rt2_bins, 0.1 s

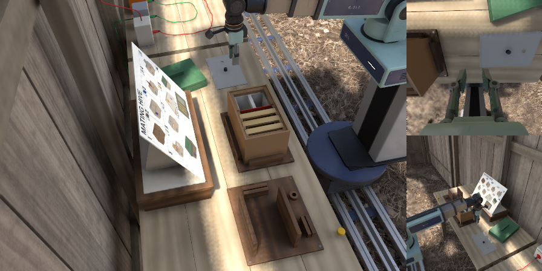R 651 -10 165, 0 1 -100, 2 -100 -1, 34. Camera 919 1073 987, -7 -66 -75, -98 18 -7

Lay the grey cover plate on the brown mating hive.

0 129 108 120 128 128 128 164
